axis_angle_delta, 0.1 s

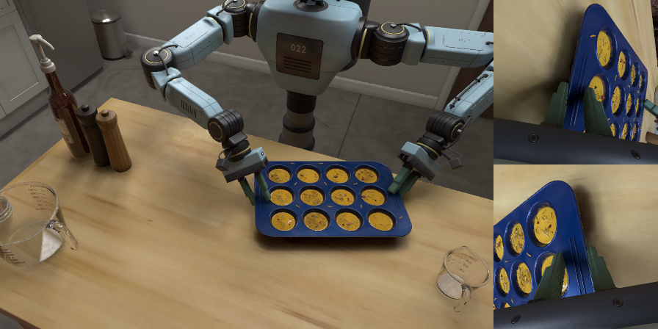R 511 43 51, 29 58 -76, 34 -81 -48, 30. L 345 368 46, 70 -33 -63, 30 -68 68, 21. Camera 1110 265 795, -66 -28 -70, -39 92 -1

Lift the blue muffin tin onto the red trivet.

right position: -0.5 0.6 -0.2; rotation: 0.66 -0.10 0.74 0.7; gripper: 2.1
left position: 0.2 -0.5 -0.3; rotation: -0.16 -0.32 -0.94 0.7; gripper: 1.6
